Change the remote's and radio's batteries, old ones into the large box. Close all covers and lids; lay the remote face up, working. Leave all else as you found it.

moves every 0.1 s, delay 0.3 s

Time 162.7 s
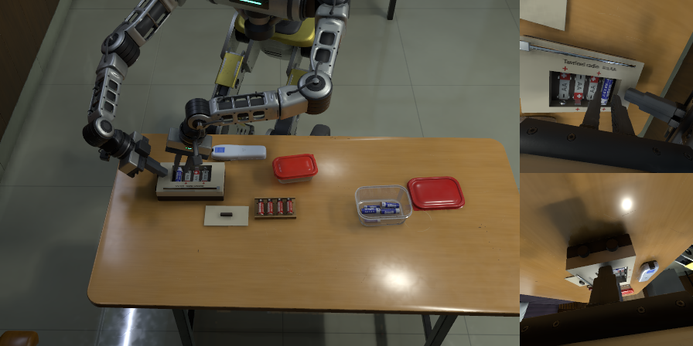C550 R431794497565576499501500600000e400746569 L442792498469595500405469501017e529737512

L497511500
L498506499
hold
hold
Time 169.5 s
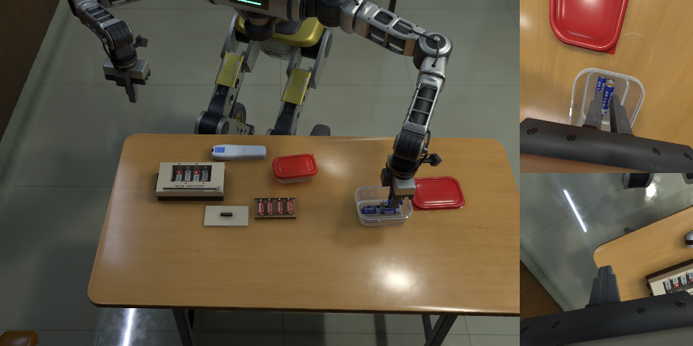C550 R408770544500600500598500479000e371729605 L582797471500600500504500400013e606727538

L500505500500500500504
L500505501
hold
hold
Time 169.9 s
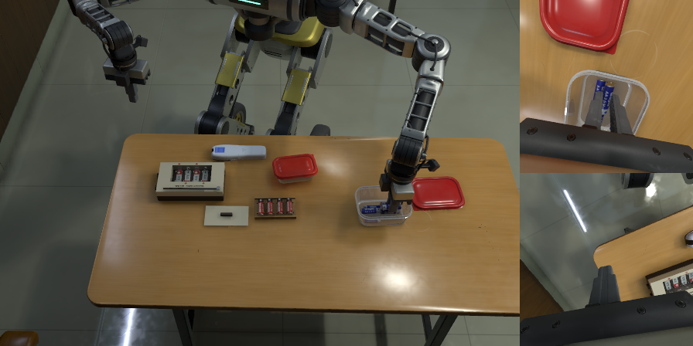C550 R408770544500600500598500479000e371729605 L582801471500600499504499400013e605728537

hold
hold
hold
R499500500500501500500 L501503501
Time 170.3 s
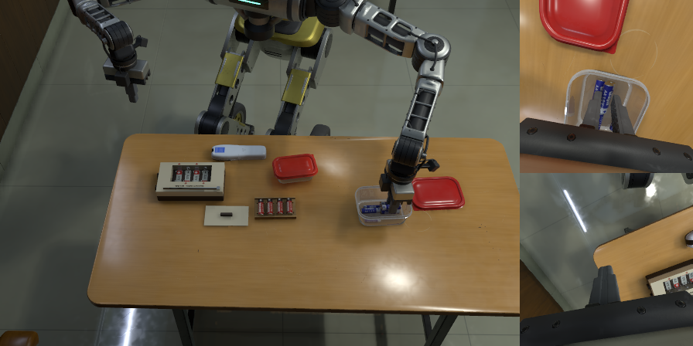C550 R408770544500600500598500479000e371729605 L582801471499600499504499400017e605728537

R493500505500504500500 L501496501
R485500511500508500500e496494517 L500486501500501499500
R475500519500512499500 L495473500500504500500
R468500524500514499500 L486468501500509500500
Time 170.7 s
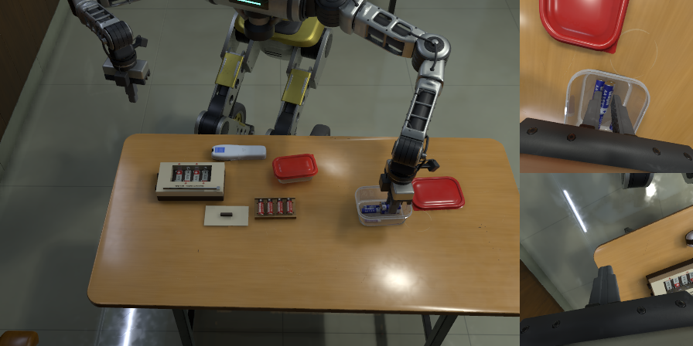C550 R407771545500600500597500477000e371729605 L582801471499600499504499400017e605728537

R471501521500513500500 L471475502500520500500e496494494
R480500514500510501500 L457486502500531500500e490496487
R490500507501505500500 L449495503500536500500
R497500503501502500500 L447500504500536500500
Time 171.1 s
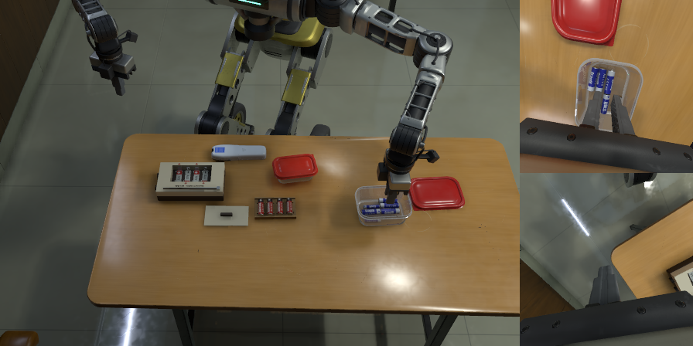C550 R396771553501600500592499460000e369727617 L578790471500600499493499400017e606726538

L446503503500534500500
R500500500 L445504503500533500500
L446505504500533500500
L447506504500534500500e470503478
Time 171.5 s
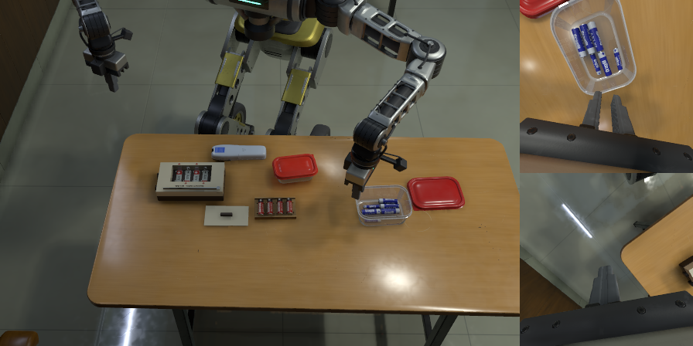C550 R392770556500600500588500453000e369726623 L552788473500600499439499421017e598727529

L447506503500536500500e468501479
L449505503500537501500
L459504503500533501500
L471502502500525500500
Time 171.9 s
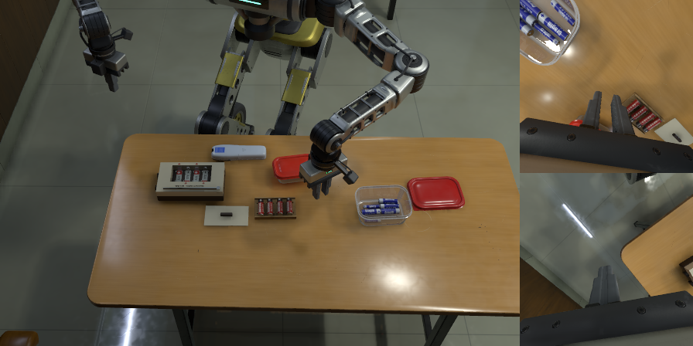C550 R392770556500600500588500453000e369726623 L532790474500600500410500456017e588729522

L486501500500513500500
L496501500
hold
L500500500500500500500
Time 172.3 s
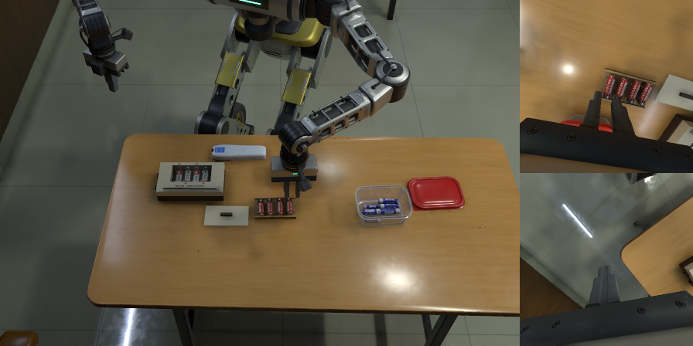C550 R392770556500600500589500453000e369726623 L516791475500600500400500499017e576730515

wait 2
L500505499
L500512499
L500518499
L500521499
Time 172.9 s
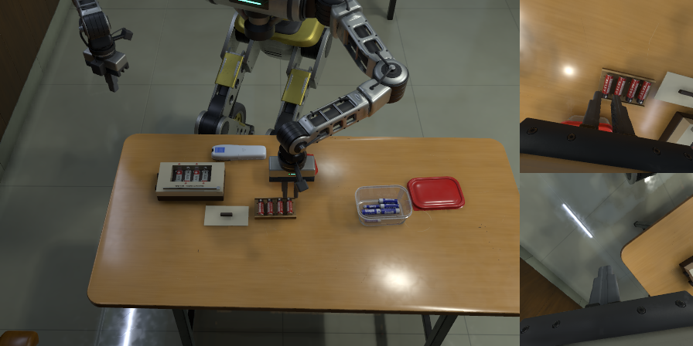C550 R392770556500600500589500453000e369726623 L515792475500600500400500500017e575730515

L500520499
L500516500
L500510500
L500506500
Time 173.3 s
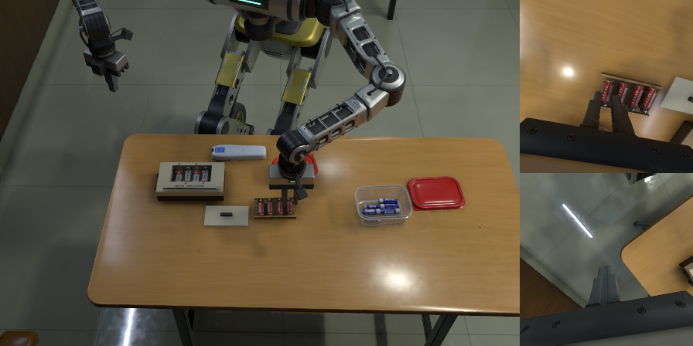C550 R392770556500600500589500453000e369726623 L515800474500600500400500500017e574733515

hold
hold
L500500500500500500483
hold
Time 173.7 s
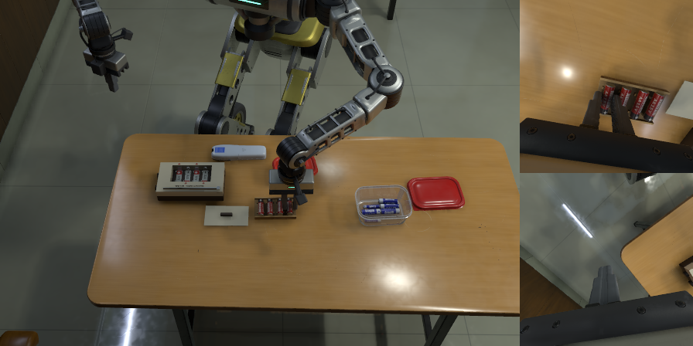C550 R392770556500600500589500453000e369726623 L515804474500600500400500500017e573735515

hold
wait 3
L500495500
L499489500500499500500
L496483501500496500500
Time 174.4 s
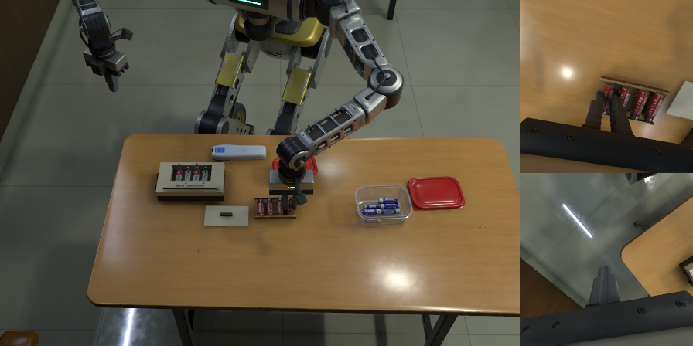C550 R392770556500600500589500453000e369726623 L515804474500600500400500500013e573735515

L492480504500490500500
L485482507500476500500e493492496
L478486509500463500500e489493495
L473490511500456499500
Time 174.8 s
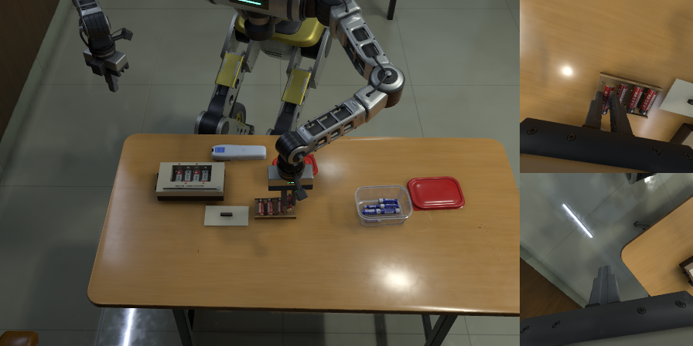C550 R392770556500600500589500453000e369726623 L514798475500600500400500495013e574734515

L471491512500453499500
L469491513500452500500
L467492513500452500500
L466494514500452500500
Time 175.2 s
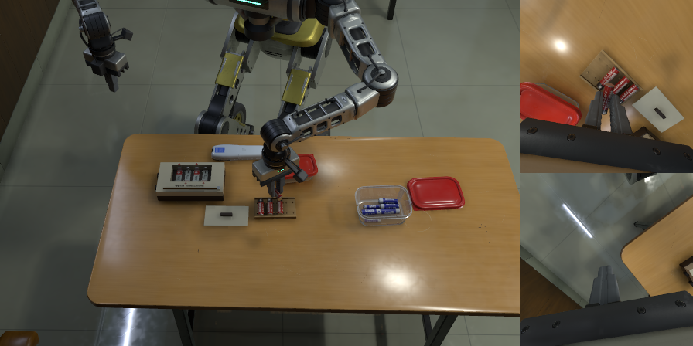C550 R392771556500600500589500453000e369726623 L504793479500600500418500443013e569731513

L466494514500452500500e474499496
L466495515500451500500
L465496514500451500500
L466498514500452500500
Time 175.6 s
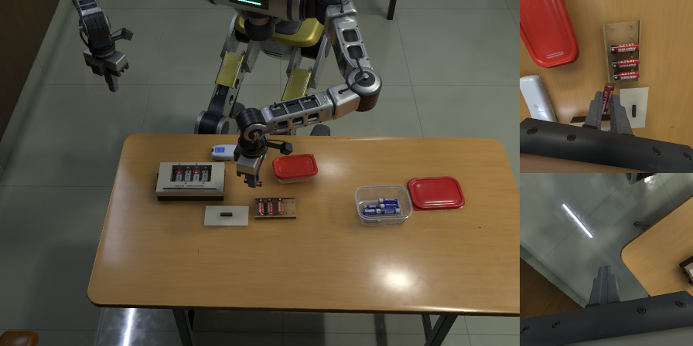C550 R392770556500600500589500453000e369726623 L488789485500600500485500401013e556732510

L467498514500452500500
L469500513500451500500e472502502
L471502512499451500500e473502503
L473503511499452500500e475503504
